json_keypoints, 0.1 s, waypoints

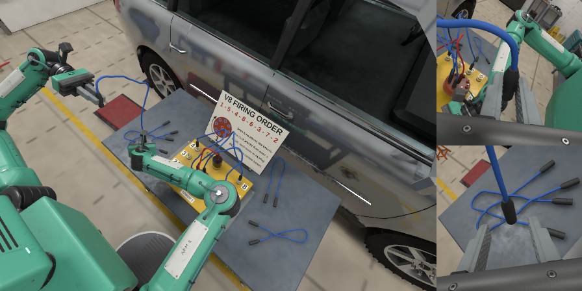R 493 291 201, 42 68 -61, 78 -61 -14, 45. L 426 303 534, 15 -95 -27, -91 -24 34, 15. Base. Camera 305 -279 1023, 43 30 -85, 64 -76 6
{"right": {"points": [442.6, 209.5, 273.9, 467.0, 310.6, 205.7, 518.1, 270.8, 196.4]}, "left": {"points": [407.9, 416.7, 566.3, 410.1, 298.3, 539.8, 442.2, 306.9, 527.7]}, "base": [0.0, 0.0, 0.000]}

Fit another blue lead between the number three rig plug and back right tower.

{"right": {"points": [457.9, 234.4, 256.2, 483.6, 336.2, 189.5, 534.8, 296.4, 180.6]}, "left": {"points": [407.7, 415.9, 566.8, 416.9, 299.4, 537.6, 435.1, 304.2, 530.9]}}
